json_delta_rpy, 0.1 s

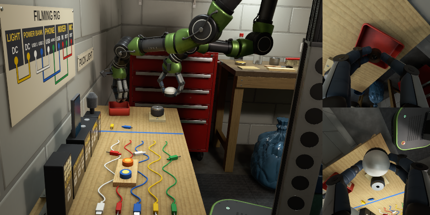R 471 -3 894, 0 0 -100, -100 7 0, 47, tips 0 -33 145, 12 32 146, -12 31 146. L 669 130 867, -4 3 -100, 78 -62 -5, 20, tips 0 17 143, 12 -18 146, -12 -22 146. Camera 89 1283 1232, 30 -91 -30, -94 -33 5

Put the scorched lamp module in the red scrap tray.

{"right": {"grip": 0.26}, "left": {"position": {"x": 0.4, "y": -0.8, "z": -6.1}, "grip": 0.04}}
